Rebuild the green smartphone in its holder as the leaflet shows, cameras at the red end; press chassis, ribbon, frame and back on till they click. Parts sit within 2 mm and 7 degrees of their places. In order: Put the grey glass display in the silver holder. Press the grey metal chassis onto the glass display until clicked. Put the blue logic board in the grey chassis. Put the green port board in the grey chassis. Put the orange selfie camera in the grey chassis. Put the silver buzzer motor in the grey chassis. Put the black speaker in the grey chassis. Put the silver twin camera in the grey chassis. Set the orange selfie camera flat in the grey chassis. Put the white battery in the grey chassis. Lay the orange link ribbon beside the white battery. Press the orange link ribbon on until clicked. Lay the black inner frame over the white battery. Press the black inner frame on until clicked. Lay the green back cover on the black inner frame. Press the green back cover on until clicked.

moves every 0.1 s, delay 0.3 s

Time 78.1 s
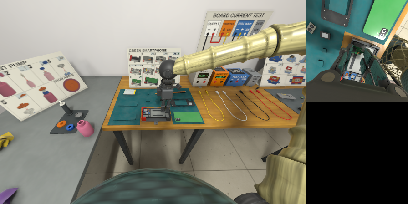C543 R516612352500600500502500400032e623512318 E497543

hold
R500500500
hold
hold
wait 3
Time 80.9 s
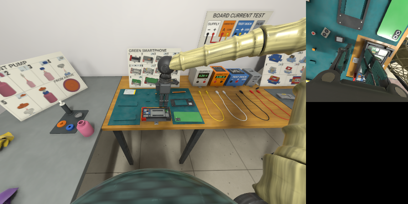C543 R514612366500600499501499400036e620513322 E497543

R493501546e481509516
R494502539502500500497e483508514
R496503527502500500497e488506510
R497505516501500500500e493505507
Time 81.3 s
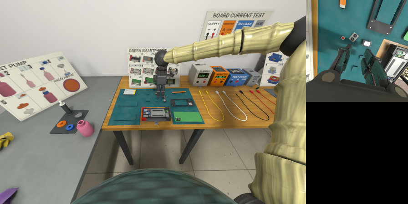C543 R511612388500600498500498400036e611517330 E497543

R499505506
R500504501
hold
hold
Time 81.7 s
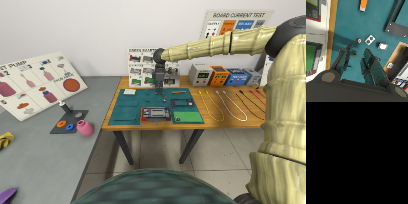C543 R510614398500600499500499400033e606521335 E497543

hold
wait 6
R499500500500500500482
hold
R500500500
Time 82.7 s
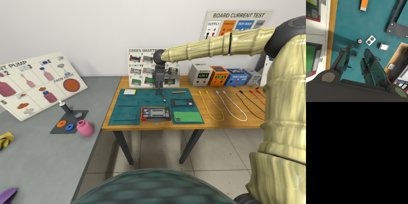C543 R510614398500600500500500400033e606521335 E497543

hold
R500503500
R500509500
R500512500
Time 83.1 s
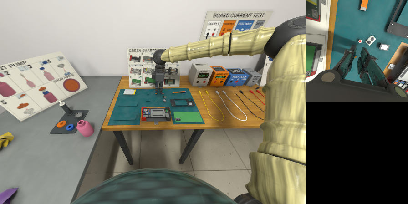C543 R510614398500600500500500400015e606521335 E497543

R500511500
R499508500
R499506500
R500503500
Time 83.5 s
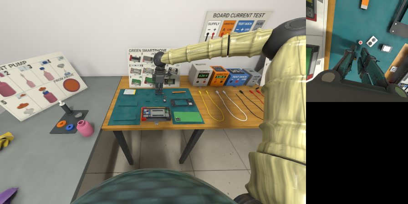C543 R510618398500600500500500400015e605522336 E497543

hold
R500500499500500500491
hold
hold
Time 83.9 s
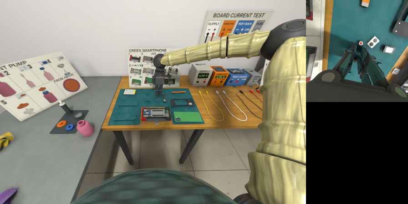C543 R510620399500600500500500400015e605523337 E497543

hold
hold
R500500500500500500497
hold
hold
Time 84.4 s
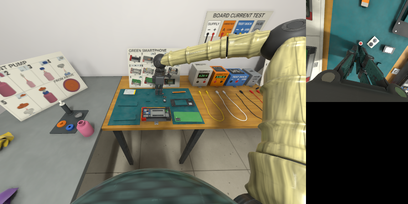C543 R510620398500600500500500400007e605523337 E497543

R500490500e502498498
R499480497e502493495
R494477485e502488492
R489480471e502486491
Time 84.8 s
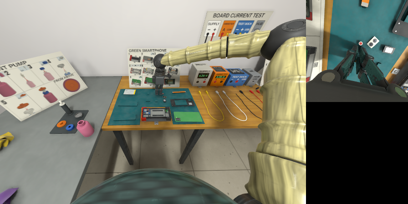C543 R510620398500600499500499400007e605523337 E497543

R484488460e501485491
R482496453e498485492
R481501449e496487493
R481500449e495487494
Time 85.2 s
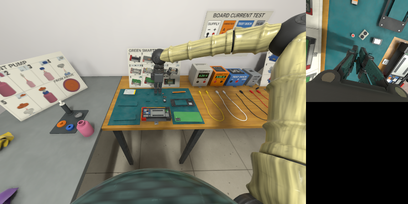C543 R507611390500600500500500400007e606519334 E497543

R481500449e493487495
R482500450e490486496
R483501453e489488497
R484501459e489490498
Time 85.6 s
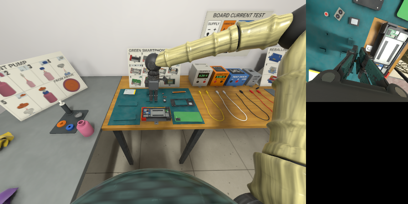C543 R498611368500600500500500400007e605512330 E497543

R489503471e490495500
R493505482
R496505492
R499504497
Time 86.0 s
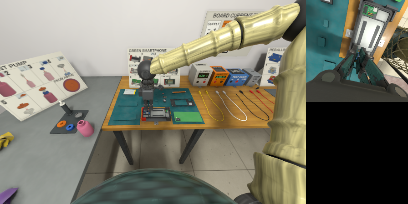C543 R492611349500600500500500400007e600506329 E497543

hold
hold
R499500500
hold
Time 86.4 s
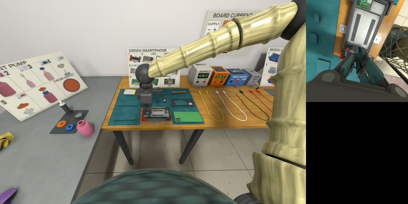C543 R490613346500600500500500400007e598505329 E497543

hold
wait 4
R500503500
R500505500
R500505500
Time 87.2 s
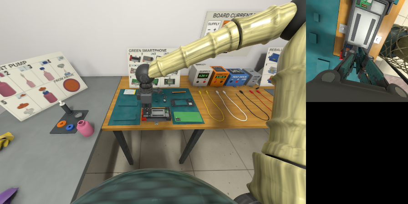C543 R490614346500600500500500400007e598506329 E497543

R500503500
hold
hold
hold
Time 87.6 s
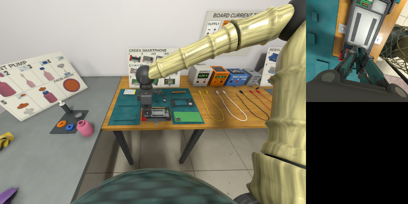C543 R490615346499600500501500400007e598506330 E497543

R500501500500500500507
hold
hold
hold
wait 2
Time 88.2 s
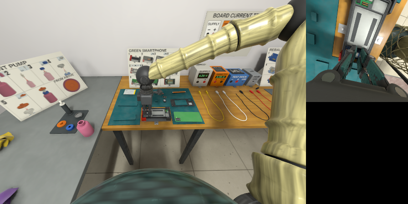C543 R490616346499600500500500400014e598506330 E497543

hold
R503493505
R507488512500500500505
R515490525e517507497
R522496538500499500504e521513499
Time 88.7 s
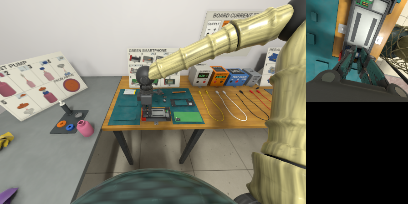C543 R490616346499600500500500400014e598506330 E497543

R527499545e521515499
R528499545500500499504e518513499
R527499545e516513500
R527500546501500500503e514513501
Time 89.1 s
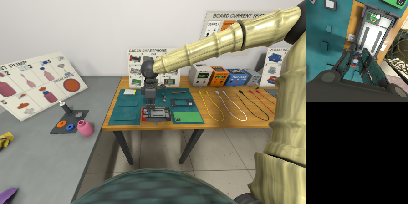C543 R497612357499600499501499400023e604509328 E497543

R527500547e512513501
R527499545501500500503e509512502
R525500542501500499500e506511503
R521501537e503509504
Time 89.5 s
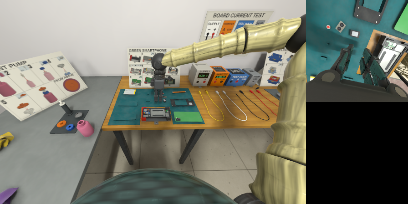C543 R509612376499600499501499400030e612515328 E497543

R515504526
R508506515
R503505506
R500503502
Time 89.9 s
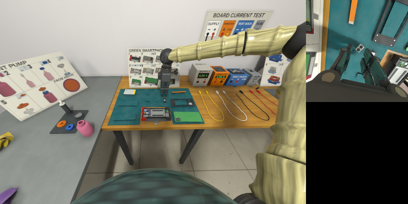C543 R520612394500600499501499400033e615520330 E497543

hold
hold
hold
hold
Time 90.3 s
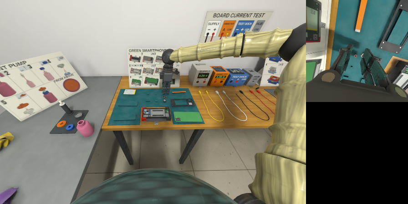C543 R523614399500600500501500400033e615522331 E497543

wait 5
R500506500500500500495
R500512500500500500491
R500513500
R499511499
R499507499
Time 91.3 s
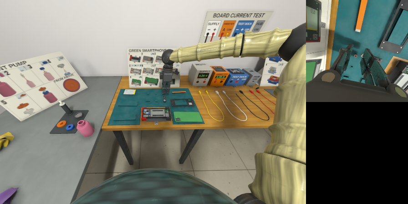C543 R523615399500600500501500400029e615522331 E497543

R500504500
hold
hold
R500500499500500500484
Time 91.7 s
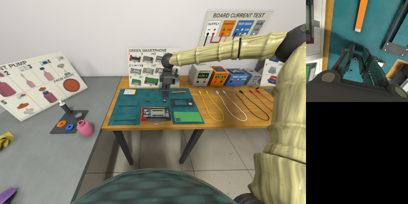C543 R522620399500600500501500400024e614523332 E497543

hold
hold
hold
hold
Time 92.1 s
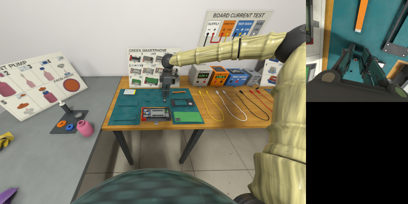C543 R523621399500600500501500400021e614524332 E497543

R499500500500500500497
hold
hold
R500499500
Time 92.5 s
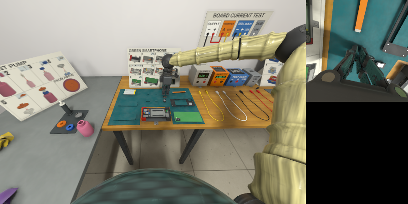C543 R523621399500600500501500400009e614524332 E497543

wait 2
R500491500e503500498
R499481498e503496496
R494477488
R489479476
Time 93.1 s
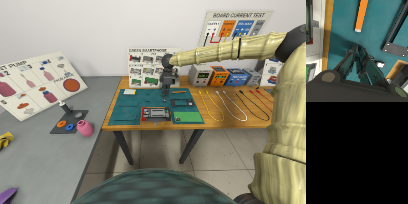C543 R523620399500600500501500400009e614524332 E497543

R484488464
R481496456e500489493
R480500453e499491494
R479500452e497490495
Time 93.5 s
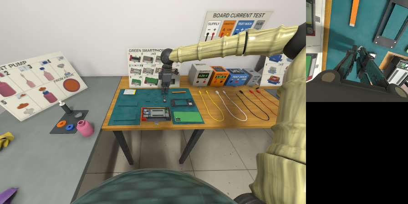C543 R519611392500600500501500400009e615520329 E497543

R479499452e494488496
R479500452e492487497
R479501453e491487497
R480500453e488488498
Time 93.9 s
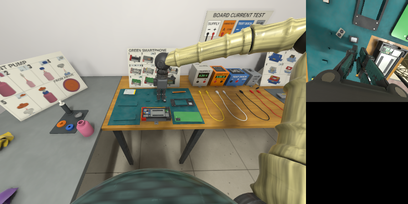C543 R511611371500600500501500400009e615514326 E497543

R481500457e488489499
R484501464e488491500
R489503475
R493505485
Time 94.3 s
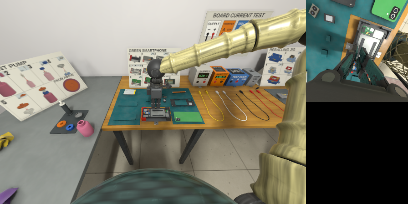C543 R502611351500600501501501400009e610508325 E497543

R497505493
R499504498
hold
R499501500
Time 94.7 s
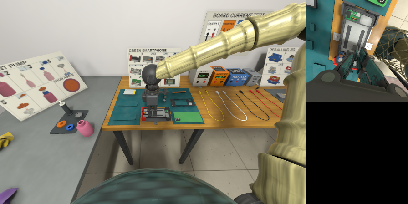C543 R497612342500600500501500400009e606505325 E497543

hold
R500500500
hold
hold
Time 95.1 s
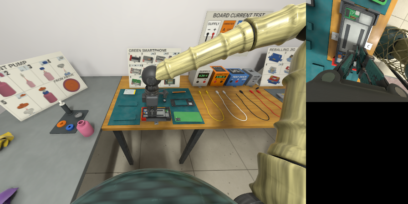C543 R497613341500600500501500400009e605505325 E497543

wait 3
R500502500
R500504500
R500504500
R500502500
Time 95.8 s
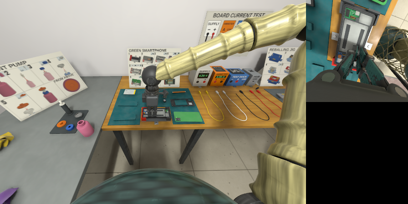C543 R497613341500600500501500400009e605505325 E497543

hold
R499500500
hold
hold
hold
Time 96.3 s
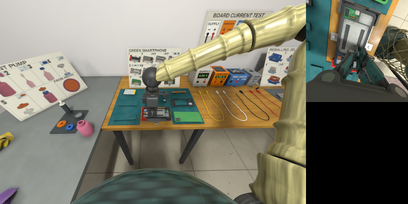C543 R498615341500600500501500400009e605506326 E497543

hold
R500500500
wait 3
R500500500500501500507
hold
R500500500500500500500
hold
hold
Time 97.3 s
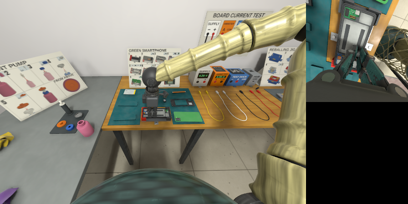C543 R498615342500600500500500400016e605506326 E497543

hold
R502494504
R505490511500499500508
R510491523e514508498
R516496533500498500514e515514501
R519499540500498500500e516514501
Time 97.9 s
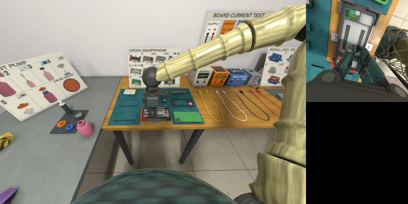C543 R498614342500600500501500400016e605505325 E497543

R520500542500498500506e514513501
R520500542500498500500e511513502
R520500542500498500504e509512502
R518501537501498499500e506510503
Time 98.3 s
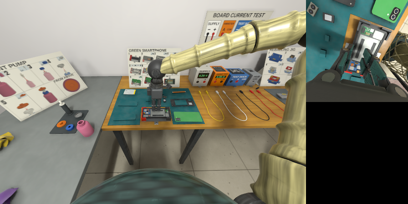C543 R504612355499600500503500400030e612510325 E497543

R513502529501498499500
R508503519
R505504511
R502504505
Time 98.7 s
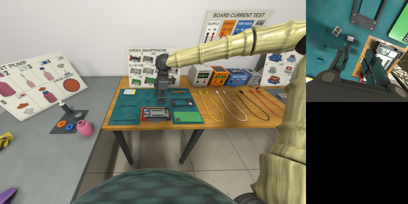C543 R513612373499600499506499400040e616516326 E497543

R500503502
R500502500
hold
hold
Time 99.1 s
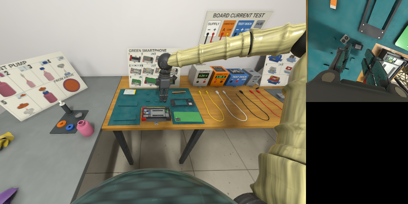C543 R516614379500600499507499400040e617517327 E497543

hold
hold
hold
hold
hold
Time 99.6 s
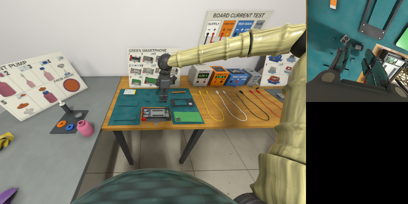C543 R516614379500600500507500400040e617517327 E497543

hold
R499506500500499500500
R500512499
R500513499
R500510500e501507503
R499506500
R499504500
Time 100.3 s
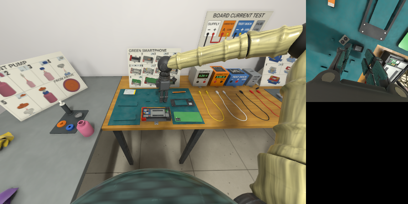C543 R516618379500600499508499400040e616518327 E497543

hold
R500500499
R500499500500500500484
R500500500
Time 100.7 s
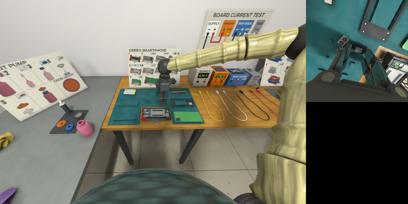C543 R516620379500600499508499400040e616520329 E497543

hold
hold
hold
R500499500500500500495
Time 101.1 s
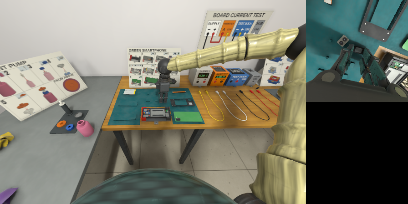C543 R516620379500600499508499400028e616520329 E497543

R500499500500500500504
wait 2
R499491500
R499483498
R500478488
